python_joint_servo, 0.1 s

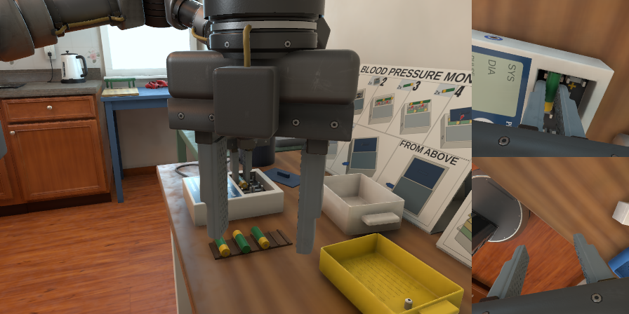R joints 131 41 -112 137 -72 25 -46, 385 -257 188, 0 0 -100, 77 -64 0, 54. L joints 105 18 -116 96 -67 12 74, 540 154 47, 0 1 -100, 100 -7 0, 13. Torso joints 704. Camera 292 -447 310, 35 88 -32, 93 -37 -1
right.servo_j([2.279, 0.707, -1.951, 2.388, -1.250, 0.428, -0.801])
right.gripper.move(0.054)
left.servo_j([1.837, 0.307, -2.030, 1.679, -1.174, 0.209, 1.284])
left.gripper.move(0.013)
torso.move(0.704)

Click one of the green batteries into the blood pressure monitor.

right.servo_j([2.279, 0.708, -1.950, 2.391, -1.250, 0.428, -0.798])
left.servo_j([1.842, 0.312, -2.026, 1.683, -1.177, 0.216, 1.283])
left.gripper.move(0.028)
